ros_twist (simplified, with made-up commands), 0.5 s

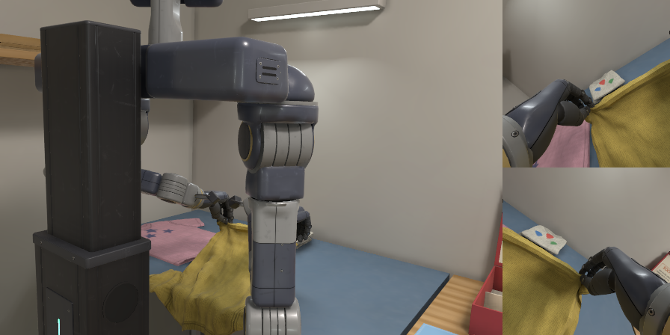R 455 -10 127, 46 10 -88, 88 8 47, 0, tips 18 46 121, 24 58 126, 4 54 125, -13 49 121, -28 51 109. L 436 205 127, 47 -2 -88, -88 -8 -47, 0, tips 14 -51 120, 26 -54 125, 2 -57 127, -13 -49 122, -28 -50 109. Base. Camera -479 -601 484, 78 61 -16, 62 -78 4

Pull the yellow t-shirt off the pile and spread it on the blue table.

right_twist: {linear: {x: 0.018, y: 0.001, z: -0.015}, angular: {x: 0.00, y: 0.03, z: 0.00}}
right_gripper: {position: 0.000}
right_thumb: {thumb_x: 0.000, thumb_y: 0.000, thumb_z: 0.000}
right_index: {index_x: 0.000, index_y: 0.000, index_z: 0.000}
right_middle: {middle_x: 0.000, middle_y: 0.000, middle_z: 0.000}
right_ring: {ring_x: 0.000, ring_y: 0.000, ring_z: 0.000}
right_little: {little_x: 0.000, little_y: 0.000, little_z: 0.000}
left_twist: {linear: {x: 0.019, y: 0.000, z: -0.015}, angular: {x: -0.01, y: 0.03, z: 0.00}}
left_gripper: {position: 0.000}
left_thumb: {thumb_x: 0.000, thumb_y: 0.000, thumb_z: 0.000}
left_index: {index_x: 0.000, index_y: 0.000, index_z: 0.000}
left_middle: {middle_x: 0.000, middle_y: 0.000, middle_z: 0.000}
left_ring: {ring_x: 0.000, ring_y: 0.000, ring_z: 0.000}
left_little: {little_x: 0.000, little_y: 0.000, little_z: 0.000}
cmd_vel: {linear: {x: 0.000, y: 0.001}, angular: {z: 0.000}}
